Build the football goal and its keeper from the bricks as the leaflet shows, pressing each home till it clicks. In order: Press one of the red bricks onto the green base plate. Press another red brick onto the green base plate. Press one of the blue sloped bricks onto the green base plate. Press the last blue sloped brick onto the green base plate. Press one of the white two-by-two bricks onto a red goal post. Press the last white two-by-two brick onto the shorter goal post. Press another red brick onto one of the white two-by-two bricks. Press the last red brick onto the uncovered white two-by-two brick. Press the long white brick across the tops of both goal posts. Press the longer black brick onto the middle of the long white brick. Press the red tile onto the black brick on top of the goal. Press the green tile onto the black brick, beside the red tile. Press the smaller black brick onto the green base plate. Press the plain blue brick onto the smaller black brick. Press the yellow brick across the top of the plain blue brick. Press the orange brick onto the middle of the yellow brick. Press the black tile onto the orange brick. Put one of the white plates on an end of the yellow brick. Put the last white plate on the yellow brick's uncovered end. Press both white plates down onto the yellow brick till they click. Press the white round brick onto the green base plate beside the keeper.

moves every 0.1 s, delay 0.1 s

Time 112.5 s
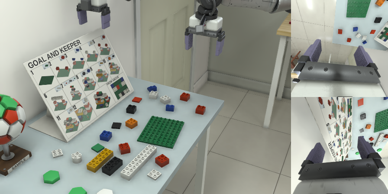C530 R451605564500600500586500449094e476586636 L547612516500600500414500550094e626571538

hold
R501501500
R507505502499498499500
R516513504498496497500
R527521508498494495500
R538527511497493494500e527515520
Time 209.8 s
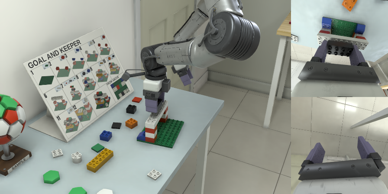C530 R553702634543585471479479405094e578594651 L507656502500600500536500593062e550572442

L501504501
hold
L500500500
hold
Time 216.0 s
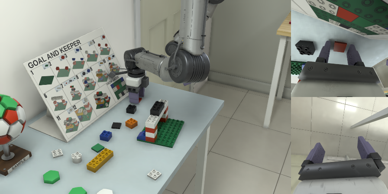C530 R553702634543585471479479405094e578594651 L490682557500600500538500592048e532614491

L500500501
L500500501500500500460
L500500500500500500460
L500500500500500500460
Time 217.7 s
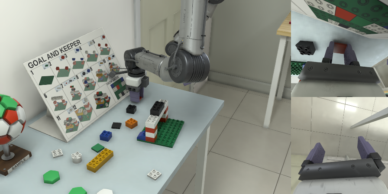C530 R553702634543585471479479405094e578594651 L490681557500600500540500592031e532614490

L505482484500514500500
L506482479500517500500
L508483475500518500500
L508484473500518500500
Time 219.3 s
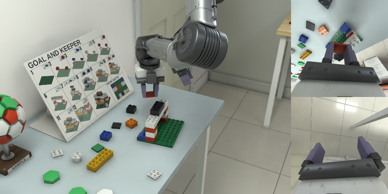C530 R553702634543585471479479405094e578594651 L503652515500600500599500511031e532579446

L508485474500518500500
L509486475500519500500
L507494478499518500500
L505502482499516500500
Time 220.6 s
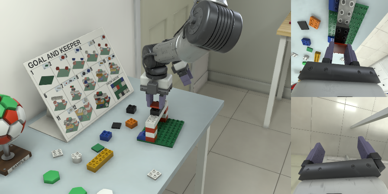C530 R553702634543585471479479405094e578594651 L507654500500600500594500465031e537564437

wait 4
L500502501
L500503502
L500504502
L500503501
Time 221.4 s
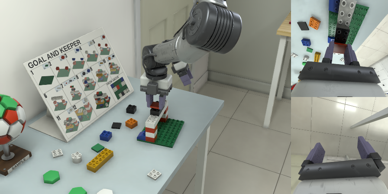C530 R553702634543585471479479405094e578594651 L507655500500600500594500465031e537565437

L500503500
L500504500
L500505500
L500505500
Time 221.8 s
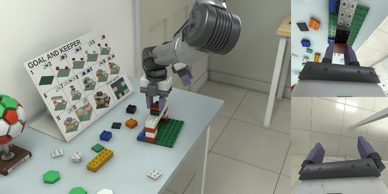C530 R553702634543585471479479405094e578594651 L507656500500600500594500465031e537566438

hold
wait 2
L500507500
L500510500
L500509500
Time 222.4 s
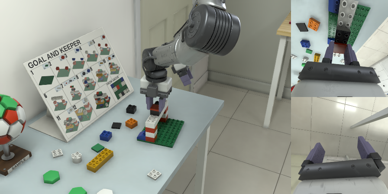C530 R553702634543585471479479405094e578594651 L507657500500600500594500465031e537566438

L500509500
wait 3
L500505500
L500501500500500499511
L500500500
hold
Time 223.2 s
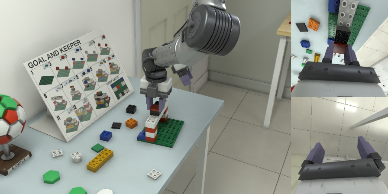C530 R553702634543585471479479405094e578595651 L507657500500600500594500465031e537567438

hold
L500500500500500500500
L500500500
L500499500
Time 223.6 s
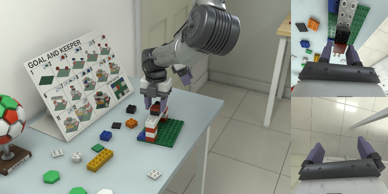C530 R553702634543585471479479405094e578594651 L507657500500600500594500465042e536567438

L500496500
L499492499500500500506
L497487498500502500500
L493484496500503500500
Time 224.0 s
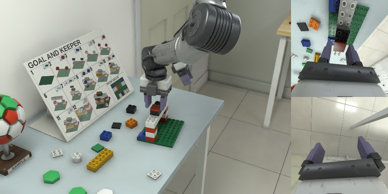C530 R553702634543585471479479405094e578594651 L507655500500600500594500465042e537566438

L483488493500505500500e491490496
L474496489500507500500
L464507485500508500500
L458515482500508500500
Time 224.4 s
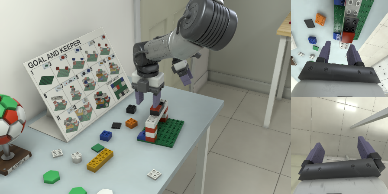C530 R553702634543585471479479405094e578594651 L499651496500600500590500457048e534562436

L455518480500508500500
L454519480500508500500
L455519480500508500500
L455519481500508501500
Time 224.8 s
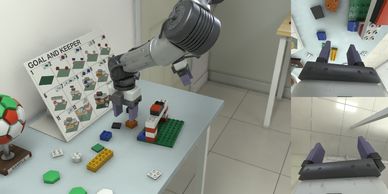C530 R553702634543585471479479405094e578594651 L480659488501600500585499447048e525565438

L458520481500508501500
L463521484500508500500
L473521488500507500500
L482520492499505501500
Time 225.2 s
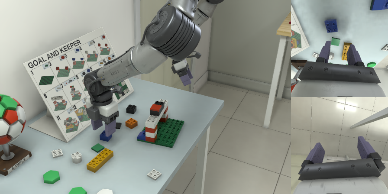C530 R553702634543585471479479405094e578594651 L462668481501600500578500437048e515570443

L492516496499503501500
L498511499
L500506500
L500502500500500500500
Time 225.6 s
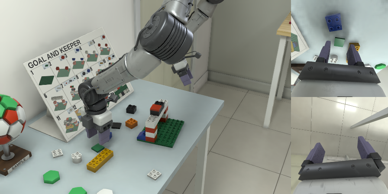C530 R553702634543585471479479405094e578594651 L459674480500600500575500434048e511574446

hold
hold
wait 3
L500511499500500500495
L500521500
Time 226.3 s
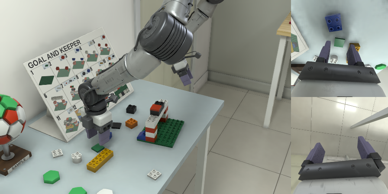C530 R553702634543585471479479405094e578594651 L459675480500600500575500434048e511574447

L500521501
L500515501
L504515499
L503507499
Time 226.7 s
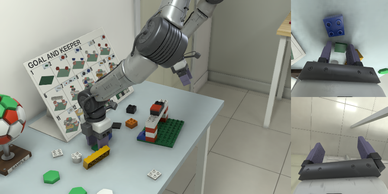C530 R553702634543586471479479405094e578594651 L459682480501600499575499434042e509578450

hold
hold
hold
L501500500500500500460
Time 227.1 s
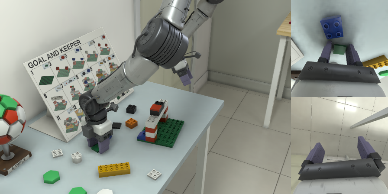C530 R553702634543585471479479405094e578594651 L459683480500600500575500434043e509579451

L501500500500500500460
L500500500500500500460
hold
hold
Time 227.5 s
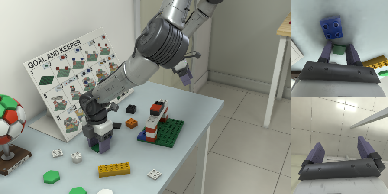C530 R553702634543585471479479405094e578594651 L459683480500600500575500434040e509579451

L500500500500500500464
hold
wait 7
L500496500
L500490500
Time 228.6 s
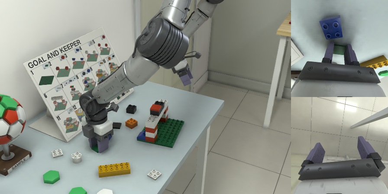C530 R553702634543585471479479405094e578594651 L459683480500600500575500434031e509579451

L502481501500498500500
L505475503500497500500
L513471508500496500500
L522470514500495500500
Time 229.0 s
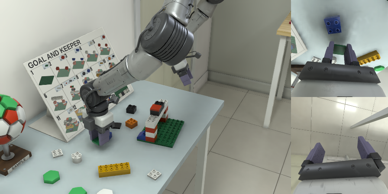C530 R553702634543585471479479405094e578594651 L461674480500600500577500436031e512575447

L533472520500493500500
L540475524501492499500
L544476526501493499500e520489490
L545476527500493500500e519490491
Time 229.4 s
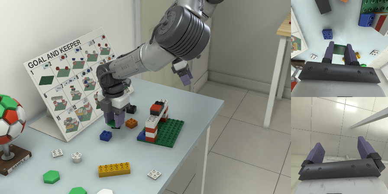C530 R553702634543585471479479405094e578594651 L475662489500600500583500445031e520569441

L545477527500492500500
L546478527500492499500
L545478527500493499500
L543479526500493500500
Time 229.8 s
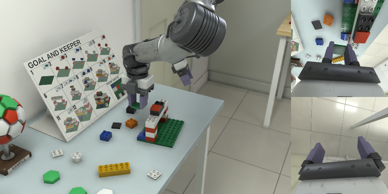C530 R553702634543585471479479405094e578594651 L495652500500600499589500454031e528566438

L537487522501493500500
L530498517501494500500
L520509512500495500500
L510515507500496500500
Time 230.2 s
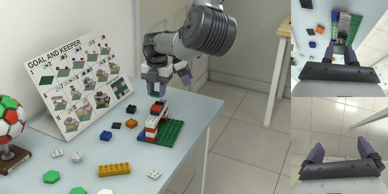C530 R553702634543585471479479405094e578594651 L509648509500600500593500463031e535567438

L504515503
L501512501
hold
hold
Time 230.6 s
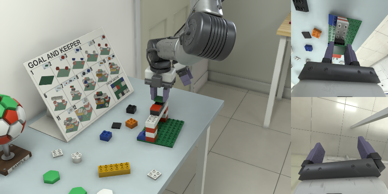C530 R553702634543585471479479405094e578594651 L511654510500600500594500465031e535571441

hold
L500500499
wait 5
L499502499
L498504499
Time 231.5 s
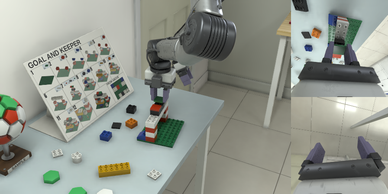C530 R553702634543585471479479405094e578594651 L511654510500600500594500465031e535571441

L499505499
L500504499
L500503499
hold
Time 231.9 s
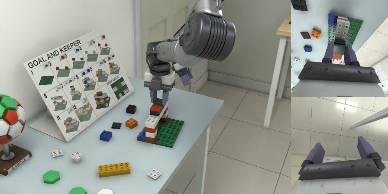C530 R553702634543585471479479405094e578594651 L511656509500600500594500465031e535572441

L500501500
L500502500
L500503500
L500504500
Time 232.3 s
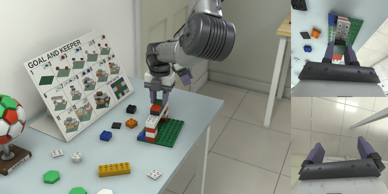C530 R553702634543585471479479405094e578594651 L511656509500600500594500465031e535572441

hold
L500504500
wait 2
L500507500
L500510500
L500510500
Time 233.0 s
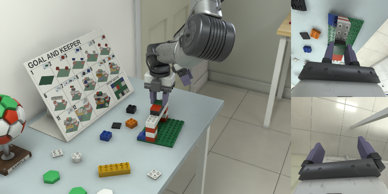C530 R553702634543585471479479405094e578595651 L511657509500600500594500465031e535572441

L500510500
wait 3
L500505500
L500501500500500499511
L500500500
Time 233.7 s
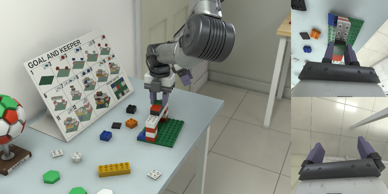C530 R553702634543585471479479405094e578595651 L511657509500600500594500465031e535573441

hold
hold
hold
hold
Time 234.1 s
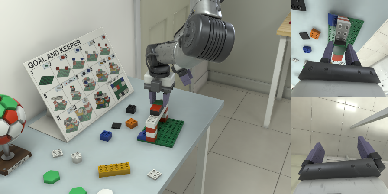C530 R553702634543585471479479405094e578594651 L511657509500600500594500465040e535573441

L500499500
L500496500
L499491500500500500506
L498486502
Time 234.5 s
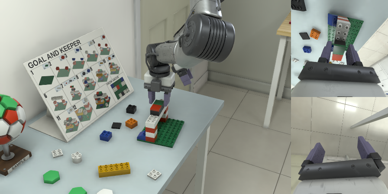C530 R553702634543585471479479405094e578594651 L511657509501600500594499465042e535572441

L495483505
L489487510
L482493516500499500500
L476502523
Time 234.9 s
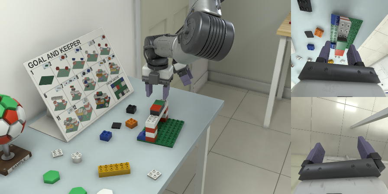C530 R553702634543585471479479405094e578594651 L508651511501600500594499465048e534572441

L471509527
L469512529500499500500
L469513529e471525525
L471514528e472523526
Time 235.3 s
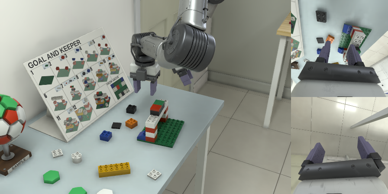C530 R553702634543585471479479405094e578594651 L497653522501600500594499466048e524582449

L473516525500499501500e476521525
L479522520e484519523
L485527514
L492531508
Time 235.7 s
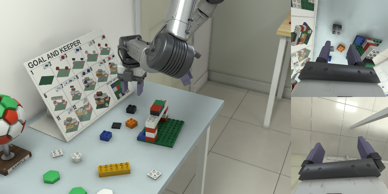C530 R553702634543585471479479405094e578594651 L486661533500600500595500468048e514591459

L497530503
L500523500
L501514500
L500507500
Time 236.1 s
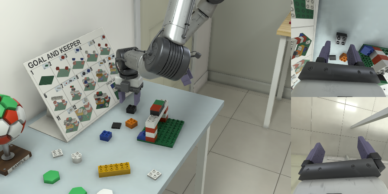C530 R553702634543585471479479405094e578594651 L484672535500600500595500468048e513596465

L500502500
hold
hold
hold
hold
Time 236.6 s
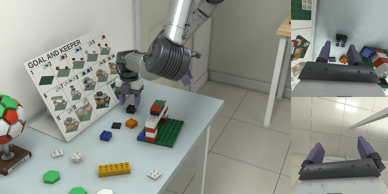C530 R553702634543585471479479405094e578594651 L484674535500600500595500468048e514597466

hold
L501509499
L502518498500499500500
L502518499
L501512500
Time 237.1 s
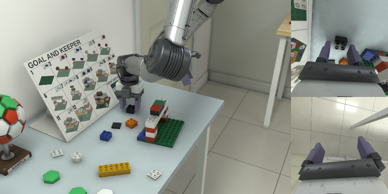C530 R553702634543585471479479405094e578594651 L484679534500600500595500469048e514597467

L500507500
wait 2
L500499500500500500460
L500500500500500500460
L500500500500500500460
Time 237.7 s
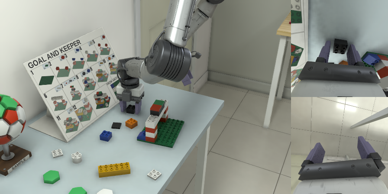C530 R553702634543585471479479405094e578594651 L484681535500600500595500468048e514599468

hold
L500500500500500500460
L500500500500500500462
hold
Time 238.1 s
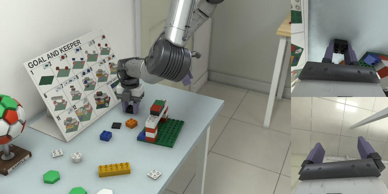C530 R553702634543585471479479405094e578594651 L484681535500600500595500468031e514599468

hold
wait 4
L500495500
L500488500
L500477499
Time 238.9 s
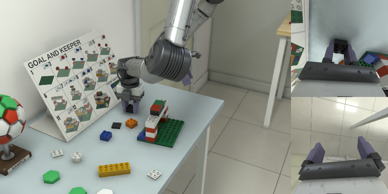C530 R553702634543585471479479405094e578594651 L484680535500600500595500468030e514598468

L500467499500499500500
L500458500500495500500
L500453500500492499500
L502455499500488499500
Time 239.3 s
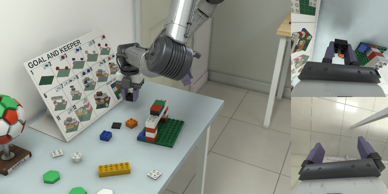C530 R553702634543585471479479405094e578594651 L484665535500600500596500473030e515595463

L504461496499485500500
L510472491500482500500
L515482487500481500500
L519492483500481500500
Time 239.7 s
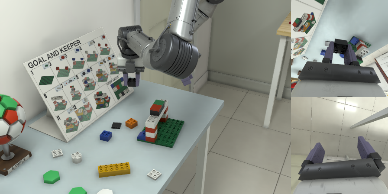C530 R553702634543585471479479405094e578594651 L487650532500600500600500496030e517591458

L522498481500482500500
L524501480500482500500
L524501480500482500500
L523501480500481499500
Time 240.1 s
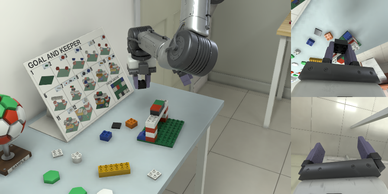C530 R553702634543585471479479405094e578594651 L497649524500600500597500523030e528586452

L523501480500481499500
L523502479500482500500
L524501479500482500500
L524501480500482500500
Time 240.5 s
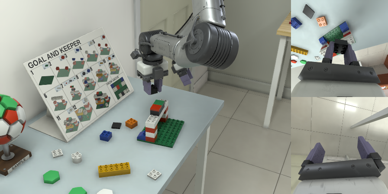C530 R553702634543585471479479405094e578594651 L506649515500600500588500548030e539579446

L523501480500482500500
L523501480500481500500
L523501479500481500500
L522503480500482500500
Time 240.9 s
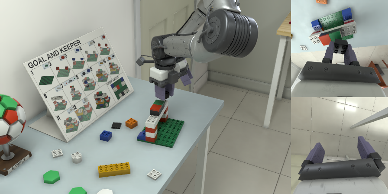C530 R553702634543585471479479405094e578594651 L516650506500600500571500571030e547569440

L521506482500482500500
L517514485499482500500
L513523489500483500500
L507533494500485500500e502513507
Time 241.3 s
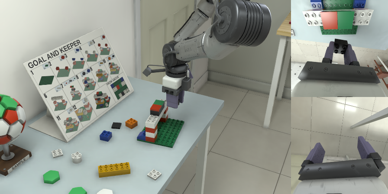C530 R553702634543585471479479405094e578594651 L524654499500600500550500587030e553562438

L503540497500487500500e500522511
L500541500500492500500
L500537501500496500500
L500526500
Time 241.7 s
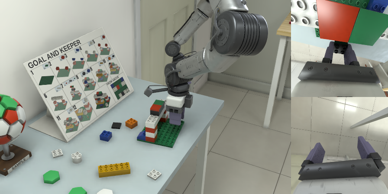C530 R553702634543585471479479405094e578594651 L525671498500600500535500593030e554570442

L500516500
L500507499
hold
hold
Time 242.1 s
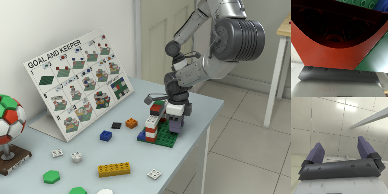C530 R553702634543585471479479405094e578594651 L525677498500600500535500594030e554575445

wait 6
L500503501
L500506501500499500500
L500506501
L500504500
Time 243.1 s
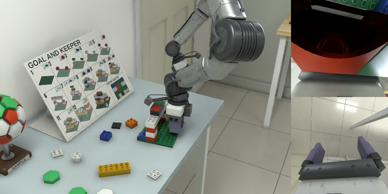C530 R553702634543585471479479405094e578594651 L525678498500600500535500594030e554576445

L500505499
L500507500
L500510500
L500513500
